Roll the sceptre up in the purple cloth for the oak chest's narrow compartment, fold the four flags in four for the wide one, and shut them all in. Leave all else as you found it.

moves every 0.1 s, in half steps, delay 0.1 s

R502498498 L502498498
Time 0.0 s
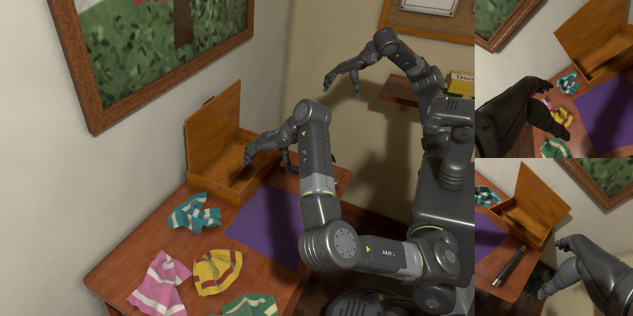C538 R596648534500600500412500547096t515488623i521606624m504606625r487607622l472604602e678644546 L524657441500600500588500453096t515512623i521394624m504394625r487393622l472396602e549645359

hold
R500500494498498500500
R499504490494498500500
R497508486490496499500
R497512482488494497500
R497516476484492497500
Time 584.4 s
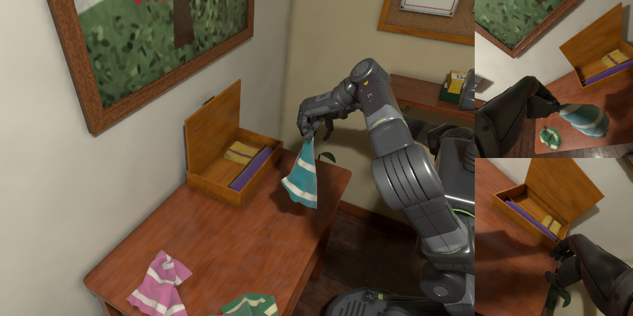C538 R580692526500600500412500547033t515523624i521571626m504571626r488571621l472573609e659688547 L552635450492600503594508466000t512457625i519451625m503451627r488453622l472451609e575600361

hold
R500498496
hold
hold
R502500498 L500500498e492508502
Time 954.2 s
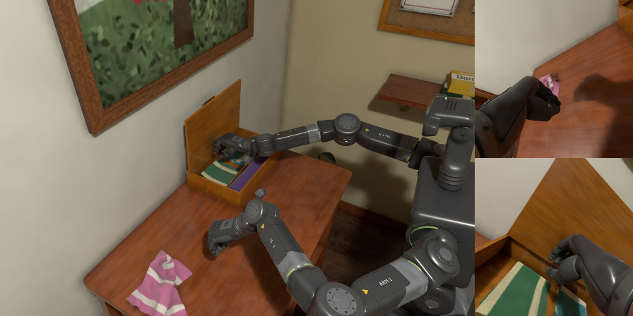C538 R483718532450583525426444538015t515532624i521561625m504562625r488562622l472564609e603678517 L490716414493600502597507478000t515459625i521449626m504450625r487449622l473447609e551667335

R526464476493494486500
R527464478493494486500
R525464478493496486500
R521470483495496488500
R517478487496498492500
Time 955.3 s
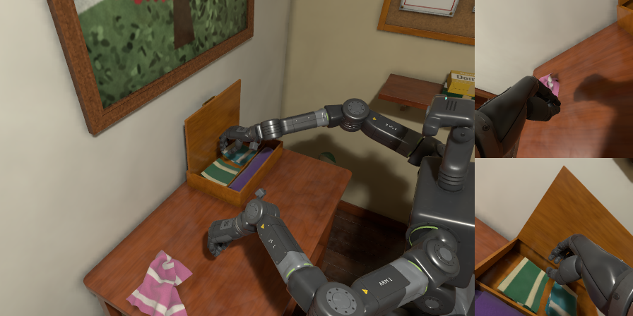C538 R491707524463591517417459537015t515532624i521561625m504562625r488562622l472564609e607665521 L490716414493600502597507478000t515459625i521449626m504450625r487449622l473447609e551667335

hold
hold
hold
R516496503498500498500t500502500i500497500m500497500r500497500l501497500 L496500500500502500500
R532496506496498494500t500504500i500495500m500495500r500494500l501495500 L488504499500506498500
R552496509496496492500i500494500m500495500 L482510499498510498500
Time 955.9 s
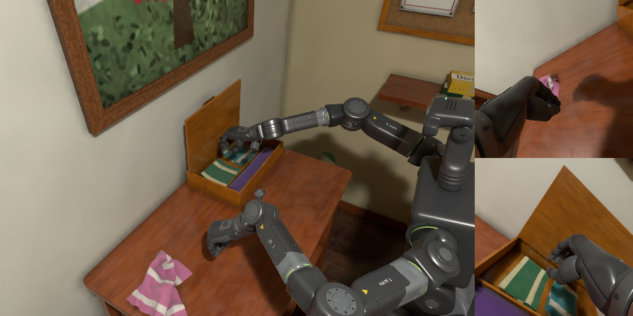C538 R493707525464592516416460537012t515533624i521560626m504561625r488561622l472563609e608665522 L489717414493600502597507477000t515459625i521449626m504450625r487449622l473447609e551667335

R566498510495494488500t500504500i500494500m500495500r500494500l500495500e546474541 L476514499498512498500
R571496512495492486500t500504500i500494500m500495500r500494500l500495500 L472516496498514498500
R571496512495492486500i500495500m500495500r500495500l500495500 L472514494500514498500
R571498510495492486500t500504501m500495500l500496500 L472514494500514500500
R571498510493492486500t500504500 L472514496500514500500
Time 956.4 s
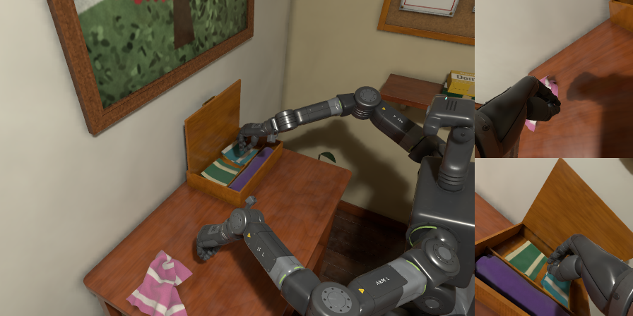C538 R510708527473596511410471533000t515539624i521552626m504553625r488552622l473555609e620659532 L482721413496600502594504465000t515459625i521449626m504450625r487449622l473447609e549669336

R569498512495492488500t500504500 L472516496498514498500
R571502514495492488500t500505498i499496498m500498499e550492533 L472514496498514498500
R571506512497492488500t501510496i499493497m500498498e550490527 L472514496500514498500
R569508512497490490500t501510496m500497498 L472514496500512498500
R569510512497490490500t501504499i500497499m500499500 L472516496498512498500
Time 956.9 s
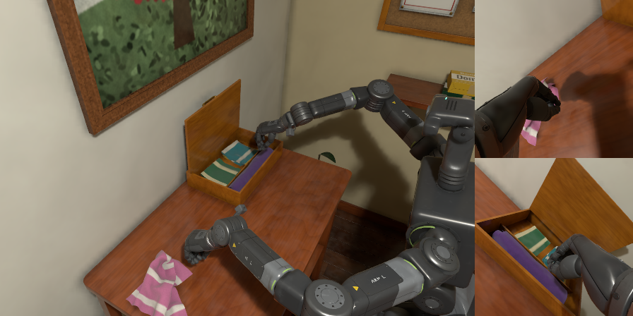C538 R528709530483598505405482527000t515542624i521551625m504550625r488551622l472553609e634656542 L474725412498600501588502453000t515459625i521449626m504450625r487449622l473447609e547671339

R571510514499490490500 L472516496498514500500
R569510514499490490500 L474518498500514500500
R569508512497490490500 L474520496500512500500
R569508512497492490500t501503499 L476522497500510500500
R569510512499492490500e555502515 L478524497500508500500
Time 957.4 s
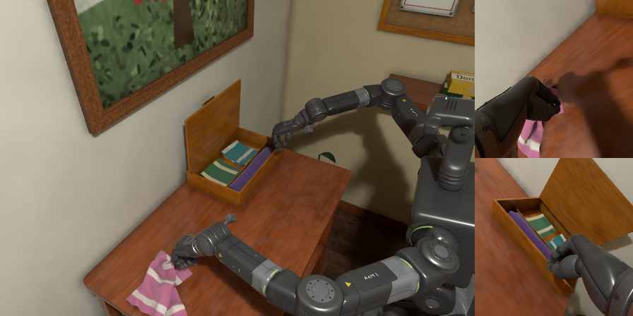C538 R546712533491600502402491519000t515542624i521551626m504550625r488551622l472553609e649658549 L466731411500600500582500443000t515459625i521449626m504450625r487449622l473447609e545675344

R567510512499490490500i500497499 L480526497500506500500
R565508512497490490500 L480526499500506500500
R556508509496492492500 L484522497
R542506507498494494500t501504499i499497499 L490514499500504502500
R522502503 L496506498
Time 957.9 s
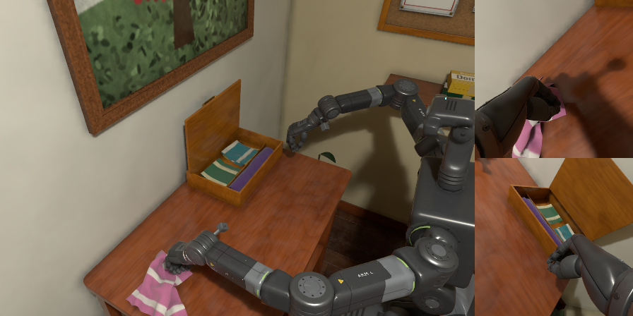C538 R562715536499600500401499511000t515541624i522551626m504549625r488551622l472553609e663661552 L461738411500600500579500439000t515459625i521449626m504450625r487449622l473447609e542680349

hold
R502498500
hold
Rt501503499
Rt500503499i500497499
hold
R500498500
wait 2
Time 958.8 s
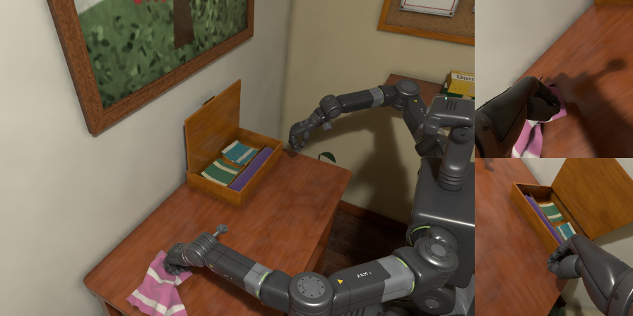C538 R564715537500600500401500510000t515541624i521551626m504549625r488551622l472553609e665661553 L460739410500600500579500438000t515459625i521449626m504450625r487449622l473447609e542681350

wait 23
L502500500
L500504498e500494506
L500508498e500496506
L500508498e500504504
L504510498
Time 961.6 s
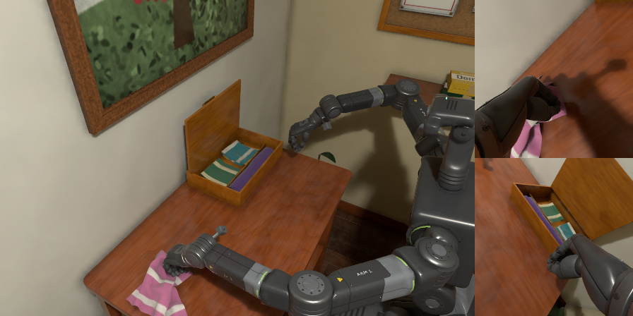C538 R564715537500600500401500510000t515541624i521551626m504549625r488551622l472553609e665661553 L460740410500600500579500438000t515459625i521449626m504450625r487449622l473447609e542680350

L502506498
Lt501493498i500507498m500503499r500504500l500504500
Lt502486494i499511496m500505498
Lt503480491i498514494m500506497
L502498498
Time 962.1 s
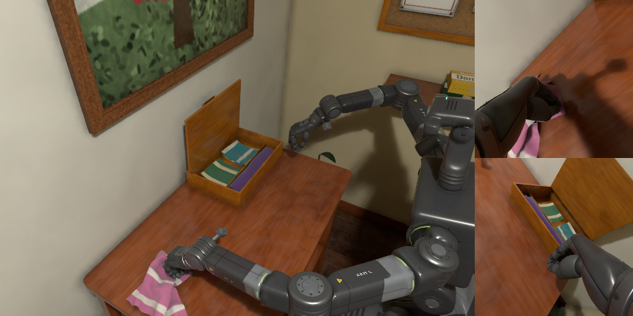C538 R564715537500600500401500510000t515541624i521551626m504549625r488551622l472553609e665661553 L460742410500600500579500438000t515458624i521450626m504452625r487452622l472450609e542681350

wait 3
L502498498
hold
L502498498
hold
hold
L512498505
L523498509
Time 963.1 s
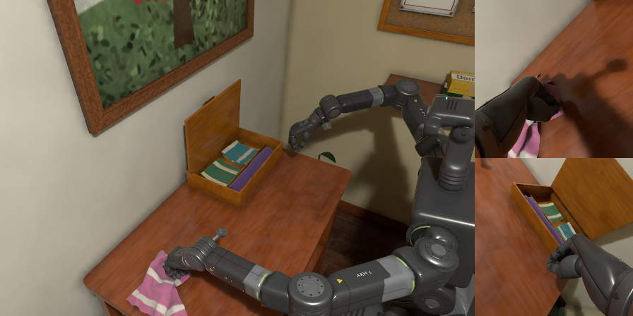C538 R564715537500600500401500510000t515541624i521551626m504549625r488551622l472553609e665661553 L460742409500600500579500438000t513458624i517449625m503452625r487453622l472451609e542681350

L535498516
L543498523
L547498525
L547498525
L547498525
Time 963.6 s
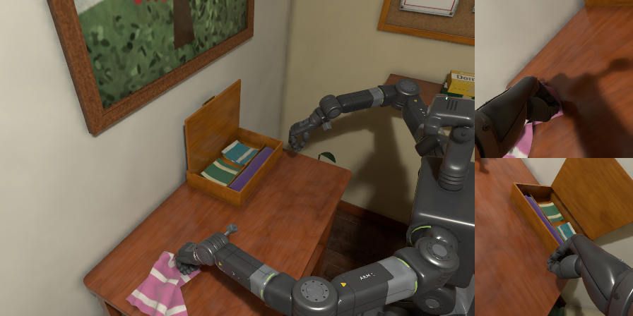C538 R564715537500600500401500510000t515541624i521551626m504549625r488551622l472553609e665661553 L469742414499600500579500438000t513458624i517449625m503452625r487453622l472451609e544679346

L547498525
L547498525e502488496
L547498525
L547498525
L547498525
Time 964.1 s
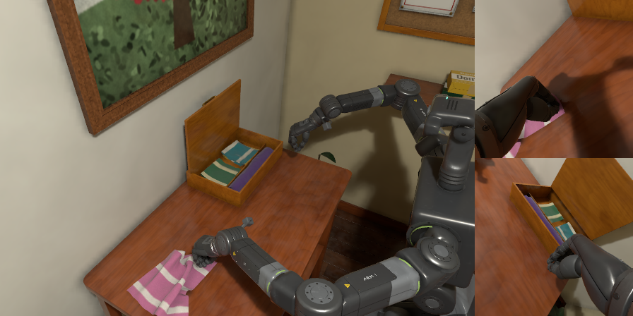C538 R564715537500600500401500510000t515541624i521551626m504549625r488551622l472553609e664661553 L481742421499600500579500438000t513457624i517449625m503452625r487453622l472451609e545677343

L547498525
L547498525
L547498525
L547498525e498492506
L547498525
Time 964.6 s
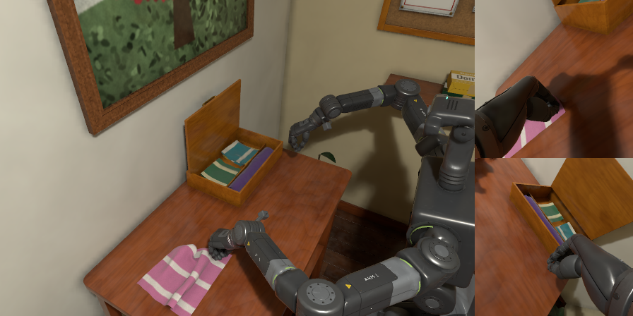C538 R564715537500600500401500510000t515541624i521551626m504549625r488551622l472553609e664661553 L493742428500600500579500438000t513457624i517449625m503452625r487453622l472451609e545676343

L549498525
L549498525
L547498525
L547498525
L545498523
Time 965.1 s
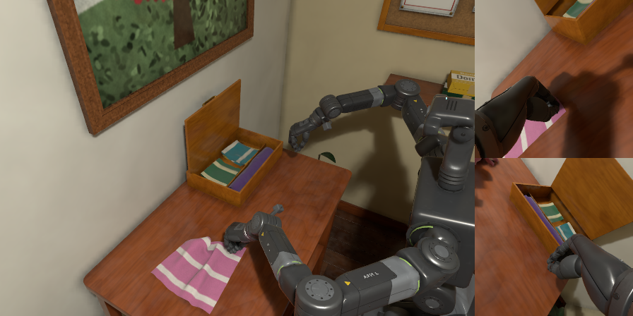C538 R564715537500600500401500510000t515541624i521551626m504549625r488551622l472553609e664661553 L505742434500600500579500438000t513457624i517449625m503452625r487453622l472451609e545675344

L537498518
L527498514
L516498507
Lt503487495i503508497m501501499r500496500l500496500
Lt503495498i504503499m501499500
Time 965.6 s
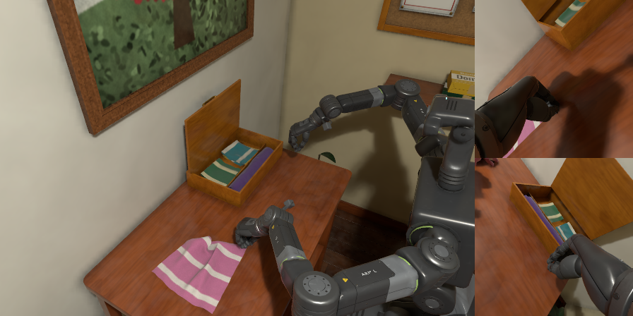C538 R564715537500600500401500510000t515541624i521551626m504549625r488551622l472553609e664661553 L513742439500600500579500438000t513457624i517449625m503452625r487453622l472451609e544675347

Lt502499499i503501499m500498500
hold
Li500502499
hold
Lm500501500
hold
Lm501501500
hold
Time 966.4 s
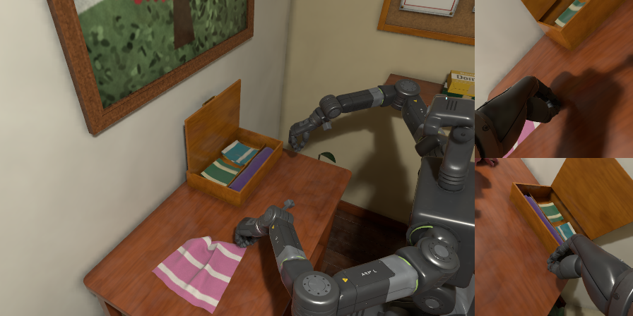C538 R564715537500600500401500510000t515541624i521551626m504549625r488551622l472553609e664661553 L513742439500600500579500438000t514458623i521449625m504451625r487449622l472447609e544675347

hold
hold
hold
hold
hold
hold
hold
hold
Lt501497500
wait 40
L504488496e502486496
L504478492e504484492
L499468482
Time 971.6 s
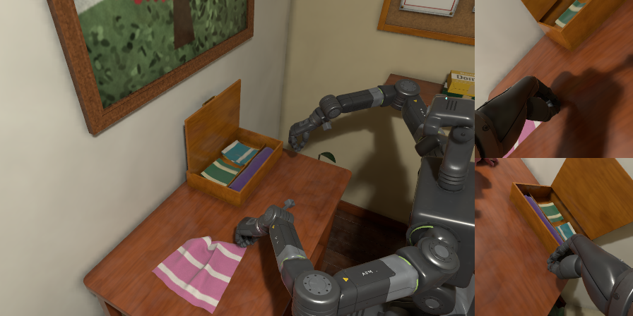C538 R564715537500600500401500510000t515541624i521551626m504549625r488551622l472553609e664661553 L513740439500600500579500438000t515458624i521448625m504450625r487449622l472447609e544675347

L494468472
L484478463
R500498498 L475488458
L471492456
L471494456
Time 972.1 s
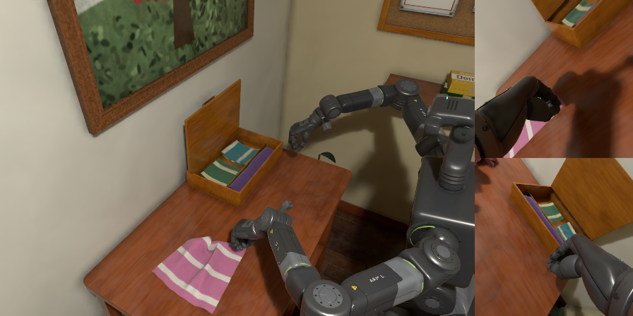C538 R564715537500600500401500510000t515541624i521551626m504549625r488551622l472553609e664661553 L509735430500600500579500438000t515458624i521448625m504450625r487449622l472447609e547673340

L473494456
L473494458
L468496460
L466500462e509496487
L464510470e504500492
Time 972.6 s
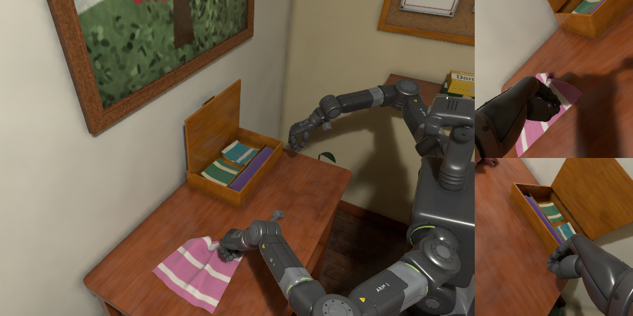C538 R564715537500600500401500510000t515541624i521551626m504549625r488551622l472553609e664661553 L501735419500600500579500438000t515458624i521448625m504450625r487449622l472447609e551674332

L461514480e498506502
L467514486e496506506
L477508491
L490504495
hold
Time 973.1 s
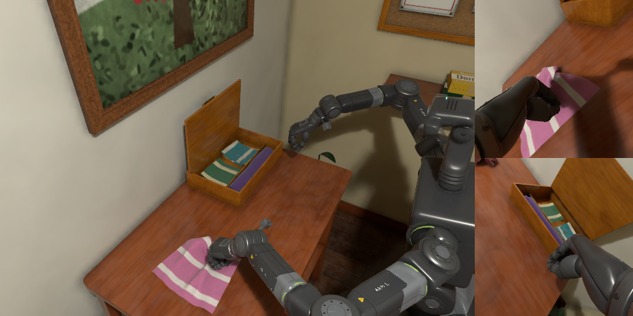C538 R563715537500600500401500510000t515541624i521551626m504549625r488551622l472553609e664661553 L492738415500600500579500438000t515458624i521448625m504450625r487449622l472447609e551675332

hold
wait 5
L500500500
L500502500
L502506500
L502508500
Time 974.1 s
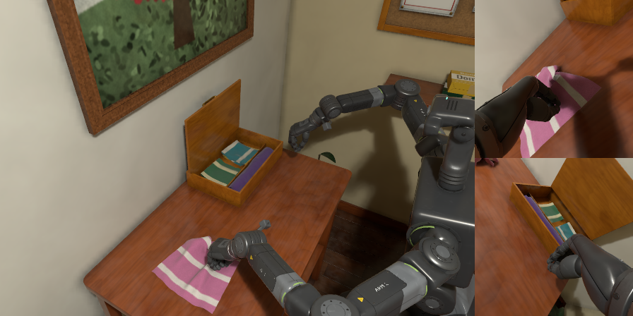C538 R563715537500600500401500510000t515541624i521551626m504549625r488551622l472553609e664661553 L492739415500600500579500438000t515458624i521448625m504450625r487449622l472447609e551675333

L502510500
L502510500
L502510500
L502506500
hold
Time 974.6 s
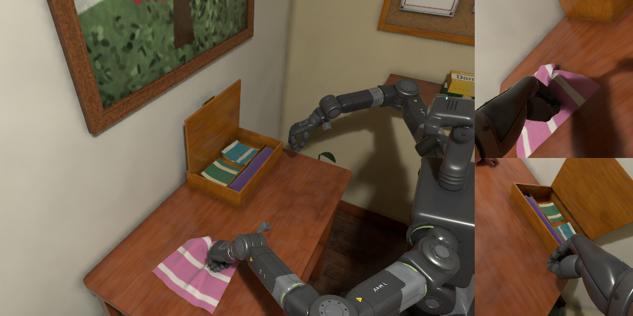C538 R563715537500600500401500510000t515541624i521551626m504549625r488551622l472553609e664661553 L492742415500600500579500438000t515458624i521448625m504450625r487449622l472447609e550676333

Lt501494498i499507498m500503499r500504500l500504500
Lt502487495i499511496m500505498
Lt502481492i498514495m500506497
Lt503481492
Li498513495
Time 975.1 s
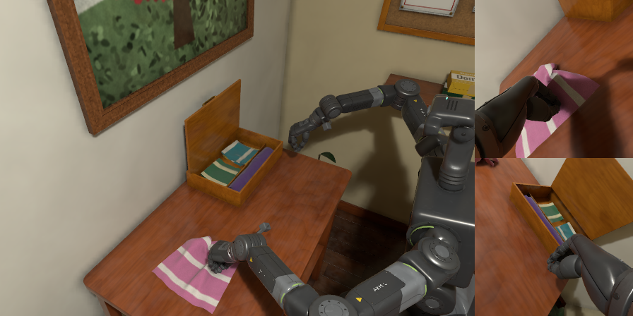C538 R563715537500600500401500510000t515541624i521551626m504549625r488551622l472553609e664661553 L492742415500600500579500438000t514457623i521450625m504452625r487453622l472451609e550676333

hold
L504498498
L510498497
L520498495
L530498496
L534498496
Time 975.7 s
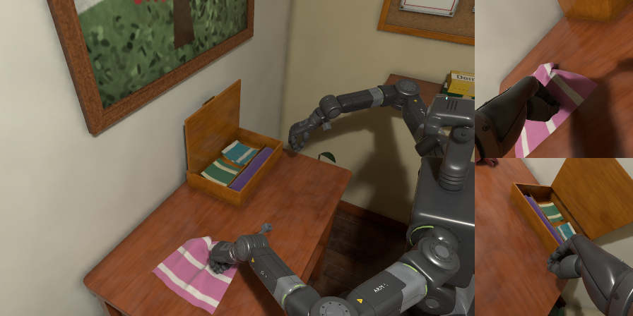C538 R563715537500600500401500510000t515541624i521551626m504549625r488551622l472553609e664661553 L494742414500600500579500438000t513457623i519450625m504452625r487453622l472451609e551676332

L536498494
L536498494
L536498494
L534498496
L534498496
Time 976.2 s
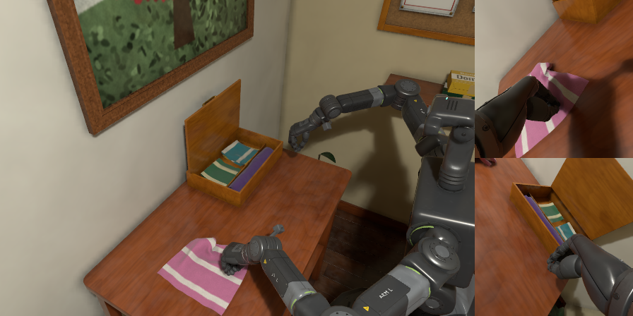C538 R563715537500600500401500510000t515541624i521551626m504549625r488551622l472553609e664661553 L503742413500600500579500438000t513457623i519450625m504452625r487453622l472451609e554677327

L536498494
L536498494
L532498496
L526498496
L518498497
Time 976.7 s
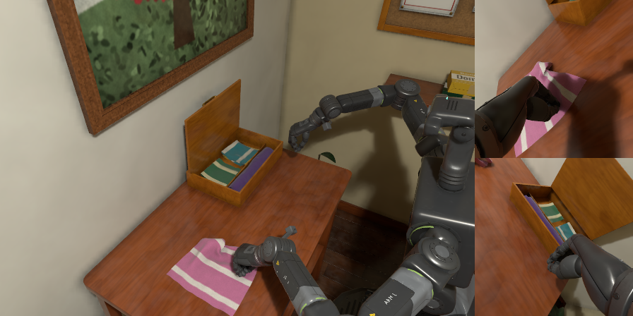C538 R563715537500600500401500510000t515541624i521551626m504549625r488551622l472553609e664661553 L512742412499600500579500438000t513457623i519450625m504452625r487453622l472451609e557678323

hold
hold
hold
hold
L502498500
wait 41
L502486498500502500500t504483493e500490502
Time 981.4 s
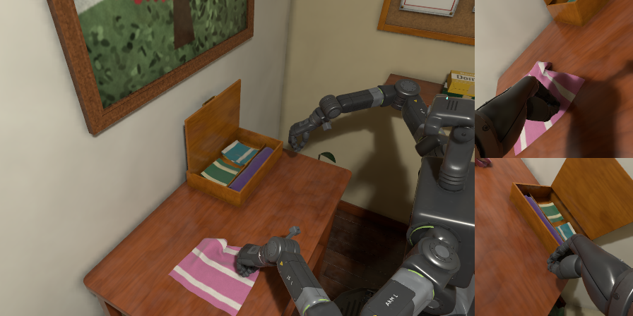C538 R563715537500600500401500510000t515541624i521551626m504549625r488551622l472553609e664661553 L514742412500600500579500438000t513457623i519450625m504452625r487453622l472451609e558678322

L500474498500504500500t503492496i501504498m500497499r500493501l498494501
L498468496500510500500t502509500i502490500m499486500r499484501l498485501
L498470492500518500500t502519501i501482501m500482501r500478500l500479500
L498478492502526500500t501520502i501482500m500486501
L498488492502530500500i500487500m501489501r501490499
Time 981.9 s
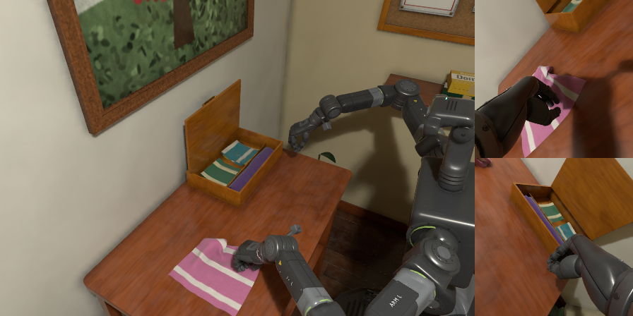C538 R563715537500600500401500510000t515541624i521551626m504549625r488551622l472553609e664661553 L513736411500600500572500431015t515468624i521438626m503438625r487436622l471435610e559676321

L498492494500532500500l501495500
L498494494500532500500
L498494494500534500500
L498494492500534500500
L498496492500532500500
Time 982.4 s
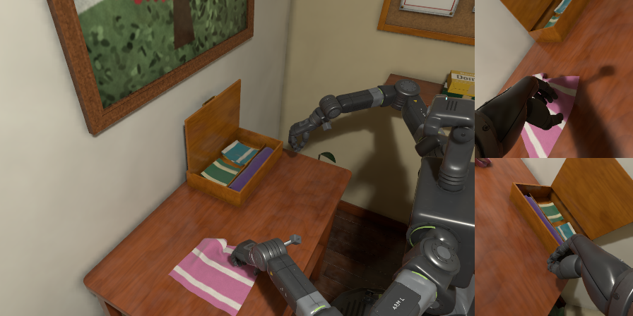C538 R563715537500600500401500510000t515541624i521551626m504549625r488551622l472553609e664661553 L513735409500600500548500413032t515477625i521430626m504430626r488429622l472427610e561677319

L498496492500532500500
L498494494500534500500
L498496494500534500500
L498496494500532502500e491498509
L500496492500532502500
